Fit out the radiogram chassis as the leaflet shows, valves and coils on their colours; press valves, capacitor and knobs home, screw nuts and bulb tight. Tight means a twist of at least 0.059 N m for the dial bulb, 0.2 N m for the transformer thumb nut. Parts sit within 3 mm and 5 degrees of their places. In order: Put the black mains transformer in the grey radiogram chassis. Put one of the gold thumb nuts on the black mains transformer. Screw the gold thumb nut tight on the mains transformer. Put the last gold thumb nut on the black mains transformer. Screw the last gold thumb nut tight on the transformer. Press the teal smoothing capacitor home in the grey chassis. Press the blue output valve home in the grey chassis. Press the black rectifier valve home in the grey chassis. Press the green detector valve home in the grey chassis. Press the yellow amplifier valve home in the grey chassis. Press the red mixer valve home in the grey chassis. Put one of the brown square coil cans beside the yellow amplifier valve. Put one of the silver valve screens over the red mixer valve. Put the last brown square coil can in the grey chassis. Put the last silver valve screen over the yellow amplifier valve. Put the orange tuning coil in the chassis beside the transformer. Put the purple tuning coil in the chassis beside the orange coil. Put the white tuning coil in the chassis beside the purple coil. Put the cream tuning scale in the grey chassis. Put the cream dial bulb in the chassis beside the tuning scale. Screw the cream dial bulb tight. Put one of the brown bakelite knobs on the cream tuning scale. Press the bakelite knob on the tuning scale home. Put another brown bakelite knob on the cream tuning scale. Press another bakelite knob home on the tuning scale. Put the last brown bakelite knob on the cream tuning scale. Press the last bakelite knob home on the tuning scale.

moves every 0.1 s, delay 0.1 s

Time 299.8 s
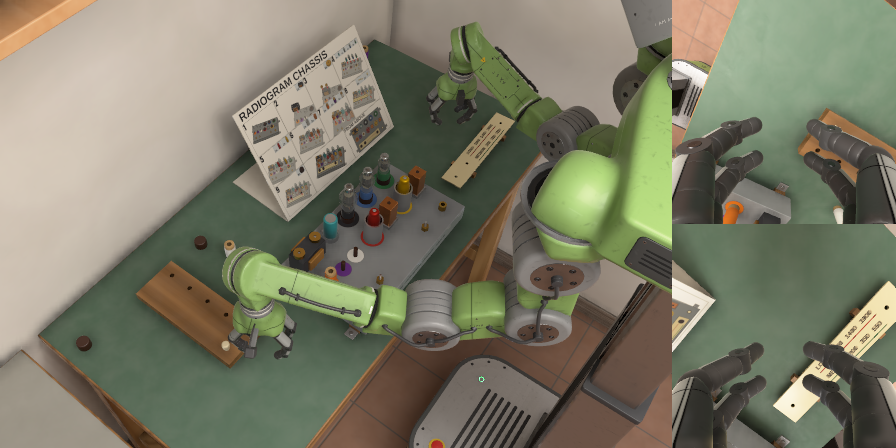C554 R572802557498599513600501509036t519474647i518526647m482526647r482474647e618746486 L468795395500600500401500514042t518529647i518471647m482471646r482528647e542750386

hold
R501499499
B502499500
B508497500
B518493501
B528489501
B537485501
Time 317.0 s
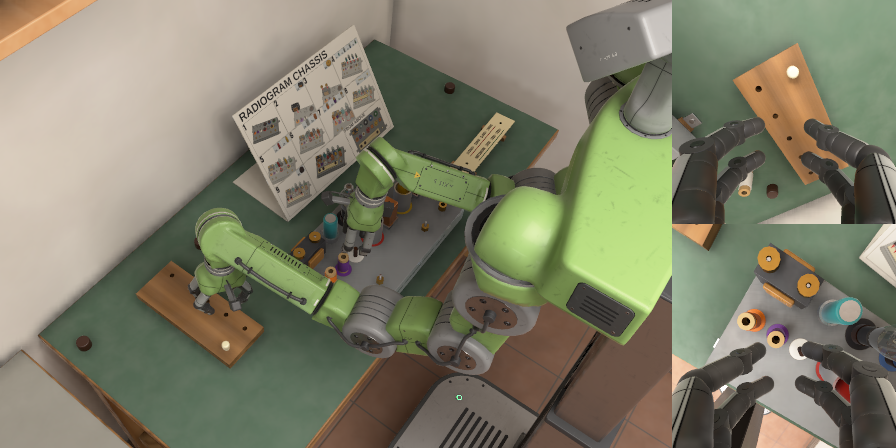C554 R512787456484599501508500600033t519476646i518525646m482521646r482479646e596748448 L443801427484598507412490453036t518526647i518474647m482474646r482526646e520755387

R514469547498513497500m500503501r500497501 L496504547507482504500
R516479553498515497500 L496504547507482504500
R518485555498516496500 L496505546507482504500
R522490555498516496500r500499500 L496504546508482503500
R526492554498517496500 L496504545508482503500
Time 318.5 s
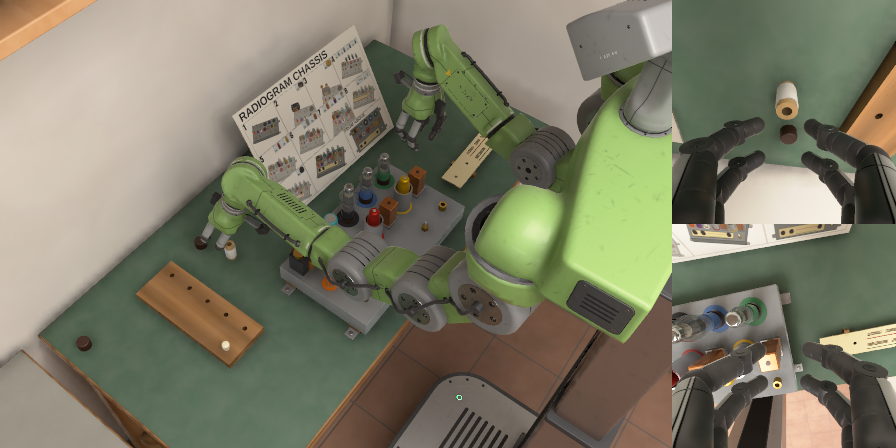C554 R549784519499600499574501567033t519476646i518525646m482524646r482476647e601741465 L437812471468593516455500411036t518526647i518474647m482474646r482526646e514748408

R501509500
hold
hold
hold
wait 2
L500499498
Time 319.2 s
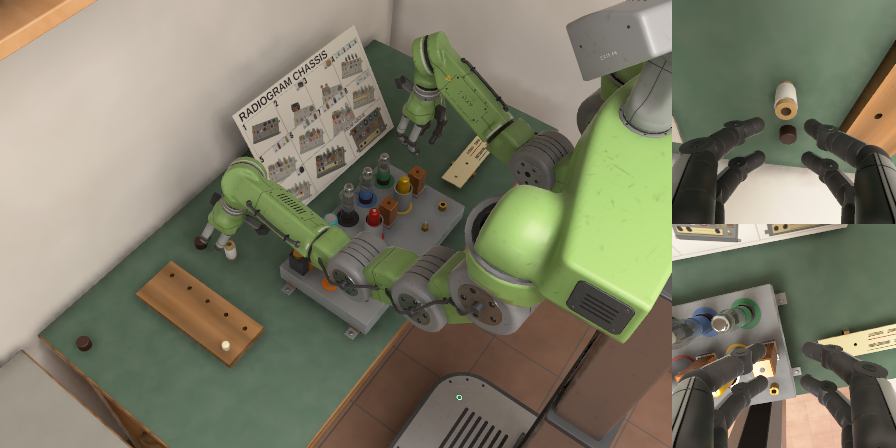C554 R549787520500600500574500567033t519476646i518525646m482524646r482476647e601742465 L437812471468593516454500411036t518526647i518474647m482474646r482526646e514748408

R501499498
L500500498
hold
R500499499
hold
L501502499
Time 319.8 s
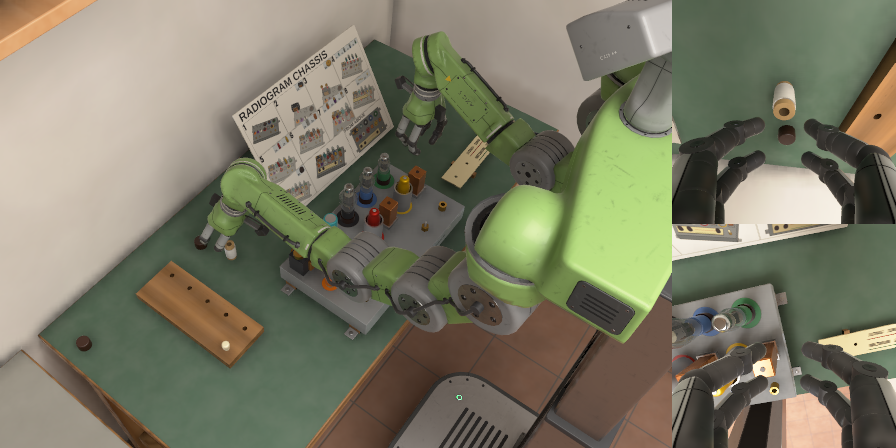C554 R549786519500600500574500567033t519476646i518525646m482524646r482476647e601742464 L436812470468593516454500411036t518526647i518474647m482474646r482526646e514748408

R501499499 L503510498
L504514498
L503513498
L501507499
hold
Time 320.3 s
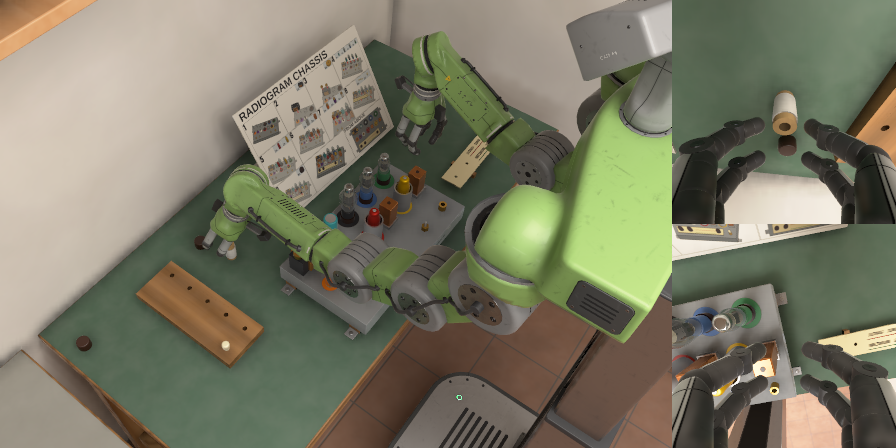C554 R549786519500600500574500567033t519476646i518525646m482524646r482476647e601742464 L437818470468593516455500411036t518526647i518474647m482474646r482526646e514749408

L500499499
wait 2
Lt500493500i500506500m500505500r500495500
Lt500488500i500512500m500511500r500489500
Lt500492500i500512500m500512500r500488500
Lt500494500i500506500m500505500r500495500
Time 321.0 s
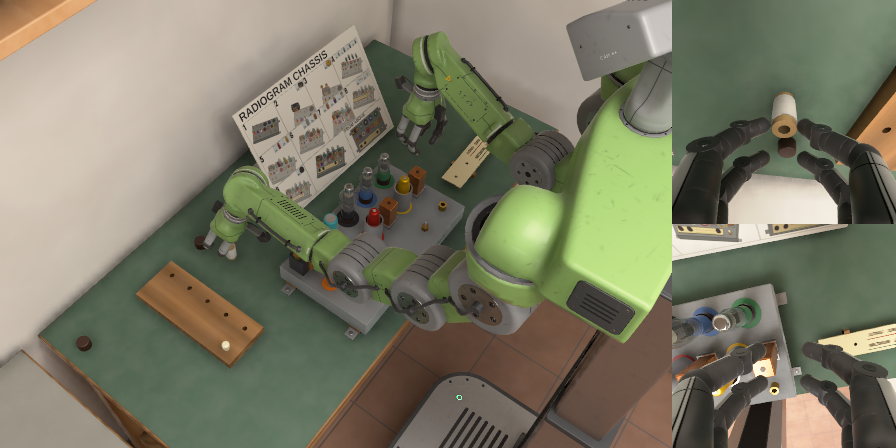C554 R549786519500600500574500567033t519476646i518525646m482524646r482476647e601742464 L437818470468593516454500411020t518518647i518481647m482480647r482519647e514749408

Lt500498499i500502499m500502500r500499500
Lt500488495i500514494m500512495r500488495
L501500499t500481491i500526487m500523489r500477489
Lt500480490i500529485m500524487r500476487
L503488499500499500500t500481491i500528486m500515492r500485492
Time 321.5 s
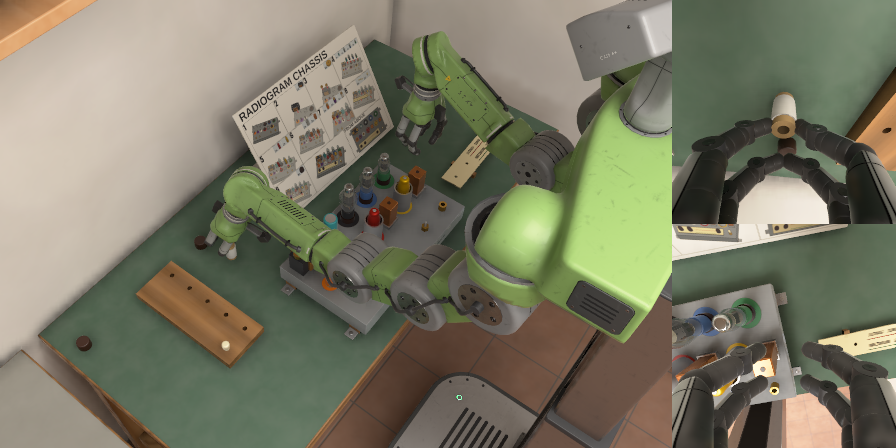C554 R549786519500600500574500567033t519476646i518525646m482524646r482476647e601742464 L437818470468593516454500411015t518515646i518484646m482495642r482505642e514749408

L505467498500498500500t500482492i500527488m500513494r500487494
L512452498500495499500i500526488m500512494
L523450496500491498500t500483493i500526489
L533457496500487498500i500525489m500512494r500488494
L539465496499484498500
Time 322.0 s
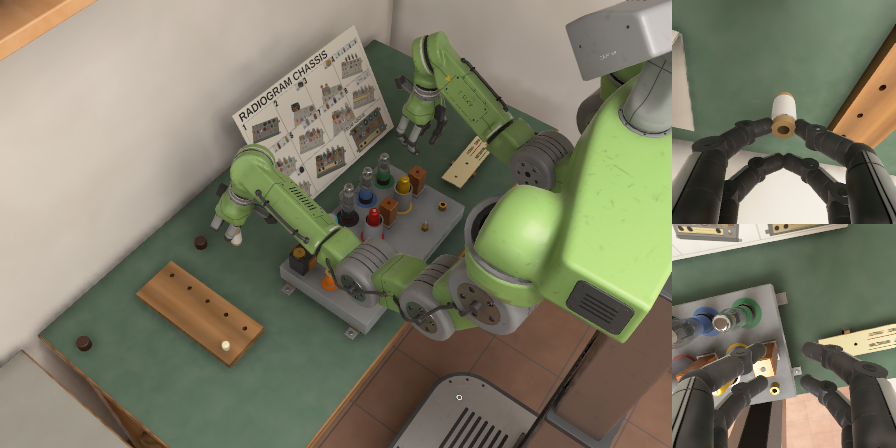C554 R549786519500600500574500567033t519476646i518525646m482524646r482476647e601742464 L445798469467594513465501406015t518515646i518484646m482494642r482505642e520751406

L542470495499482497500t501484493i500524490m500510495r500489495
L543472495499482497500t501485494i500523491m500509496r500490496
L544474494499482498500i500522491r500491496
L545476493498482499500t500486494i500521491m500508496r500492496
L546477492498482499500t499487495i500520492m500507497r500493497
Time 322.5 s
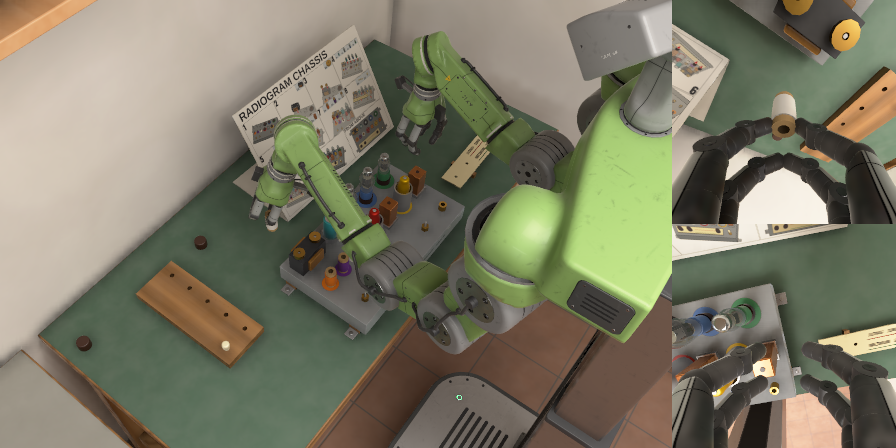C554 R549786520500600500574500567033t519476646i518525646m482524646r482476647e601742465 L467785467467594502495501400015t519515647i518484647m482494643r482506643e530753406

L547479492499482499500i500519492m500506497r500494497
L548482491499481499500t500488496i500518493m500505498r500495498
L549484490499481500500i500517493
L550488490499482500500t500489495m500504498r500496498
L551494489498482501500t500490496i500515494m500503499r500497499
